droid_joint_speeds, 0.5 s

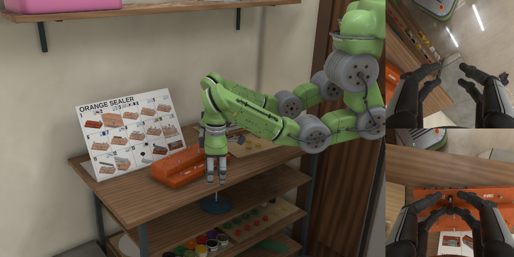R joints -32 29 25 60 116 153 79, 534 85 105, 0 0 -100, 37 93 0, 27, tips 18 -22 146, 18 22 147, -18 14 147, -18 -13 147. L joints 25 -27 90 55 105 165 15, 423 361 144, 0 0 -100, -43 90 0, 35, tips 18 25 147, 18 -25 147, -18 -25 147, -18 25 147. Torso joints 691. Base. Camera 94 1296 716, 37 -85 -38, -92 -39 -1

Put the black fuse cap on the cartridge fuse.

[0.00, -0.01, -0.04, 0.03, 0.04, -0.04, 0.04, 0.79, 0.000, 0.000, 0.000, 0.000, 0.000, 0.000, 0.000, 0.000, 0.000, 0.000, 0.000, 0.000, 0.00, 0.00, 0.00, 0.00, 0.00, 0.00, 0.00, 0.72, 0.000, 0.000, 0.000, 0.000, 0.000, 0.000, 0.000, 0.000, 0.000, 0.000, 0.000, 0.000, 0.000, 0.000, 0.000, 0.000]
